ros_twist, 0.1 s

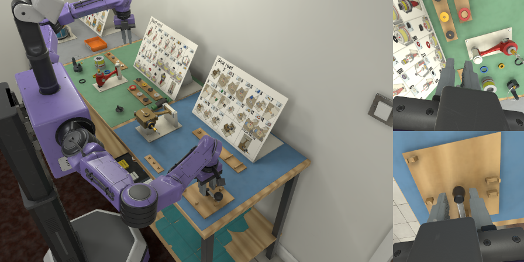R 430 -393 47, 0 1 -100, 99 11 0, 34. L 486 440 257, 0 0 -100, -94 34 0, 15. Base. Camera -10 -1050 1043, 38 64 -67, 86 -51 0

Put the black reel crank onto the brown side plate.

right_twist: {linear: {x: -0.001, y: -0.002, z: -0.036}, angular: {x: 0.00, y: 0.00, z: 0.00}}
right_gripper: {position: 0.034}
left_twist: {linear: {x: 0.000, y: 0.000, z: 0.000}, angular: {x: 0.00, y: 0.00, z: 0.00}}
left_gripper: {position: 0.015}
cmd_vel: {linear: {x: 0.000, y: 0.000}, angular: {z: 0.00}}
